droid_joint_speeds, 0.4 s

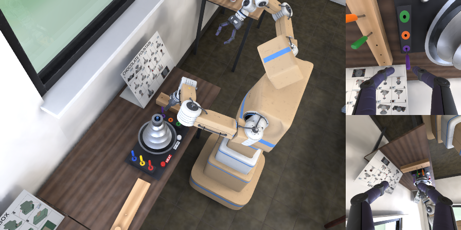R joints 95 70 -58 111 -83 25 -9, 400 -301 376, 32 56 -77, -87 50 0, 65, tips 0 -41 146, 0 40 147. L joints 105 20 -112 95 -64 -10 71, 499 172 189, 38 -3 -92, 6 100 -1, 39, tips 0 28 146, 0 -28 146. Torso joints 541. Base. Camera 104 993 1647, 20 -46 -87, -88 -48 5

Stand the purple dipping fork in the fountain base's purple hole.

[0.00, -0.01, 0.00, 0.00, 0.00, 0.00, 0.00, 0.48, 0.000, 0.000, 0.000, 0.000, 0.000, 0.000, 0.00, -0.27, 0.14, 0.47, -0.17, -0.10, 0.44, 0.69, 0.000, 0.000, 0.000, 0.000, 0.000, 0.000, 0.000, 0.000, 0.000, 0.000]
